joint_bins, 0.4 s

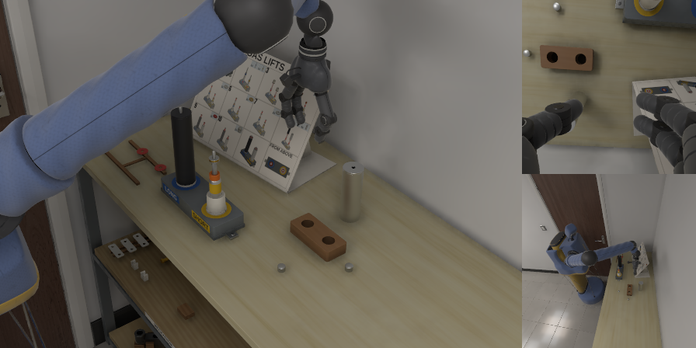R joints 132 31 -132 96 -69 34 60, 809 -255 242, -2 2 -100, 4 100 2, 63, tips 0 -43 176, 15 42 178, -15 42 178. Torso joints 551. Base. Camera -178 -1323 1114, 51 64 -57, 78 -62 0

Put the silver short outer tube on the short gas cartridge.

113 133 121 97 124 124 94 106 128 128 128 128 128 128 128 128 128 128 128 128 128
